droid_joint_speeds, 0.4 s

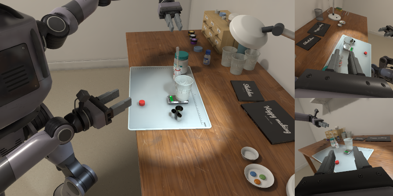R joints 48 0 -77 94 -142 13 10, 349 257 149, 14 99 1, 99 -14 -1, 52. L joints 47 111 -72 48 -3 93 -100, 261 690 230, 72 -52 -46, -58 -81 0, 26. Torso joints 271. Camera 791 -167 606, -50 63 -60, 78 62 0

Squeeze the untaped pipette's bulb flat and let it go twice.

done
